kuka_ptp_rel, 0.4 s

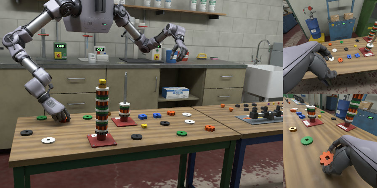R joints -34 45 99 82 -31 -17, 269 -392 15, -8 45 -89, 100 8 -5, 30, tips 14 13 124, 23 73 126, 5 44 69, -11 40 61, -27 38 56. L joints 13 45 115 73 -82 16, 482 317 322, -18 -42 -89, -95 31 5, 45, tips 15 -17 124, 23 -77 125, 5 -77 125, -11 -40 66, -27 -38 59. Torso joints 622. Base. Camera 1377 -1170 493, -60 77 -24, 78 62 6

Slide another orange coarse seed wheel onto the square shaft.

R: PTP_REL {A1 -2.52, A2 3.29, A3 5.14, A4 -3.67, A5 1.82, A6 7.53}
R: GRIP(14.8)
R: SET_middle({middle_x 0.0, middle_y 0.1, middle_z -3.2})
R: SET_ring({ring_x -0.1, ring_y 0.5, ring_z -2.7})
R: SET_little({little_x -0.1, little_y 1.1, little_z -2.0})
L: PTP_REL {A1 0.05, A2 -0.01, A3 -0.04, A4 0.00, A5 -0.03, A6 -0.02}
